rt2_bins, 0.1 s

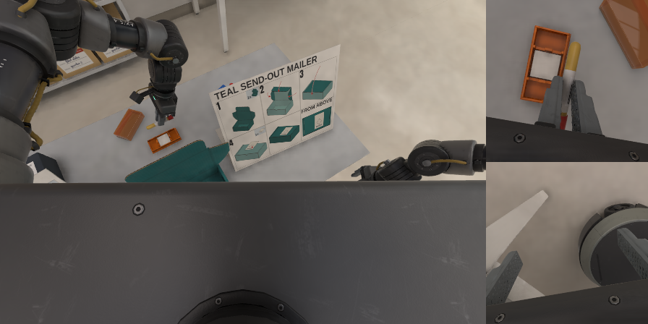R 265 -427 749, 0 0 -100, -100 0 0, 110. L 500 292 862, -22 38 -90, 87 50 0, 12. Base. Camera 105 -1 1489, 35 0 -94, -1 -100 0

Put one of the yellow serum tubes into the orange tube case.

0 128 128 128 128 128 128 0 123 129 121 128 128 128 235 128 128 128
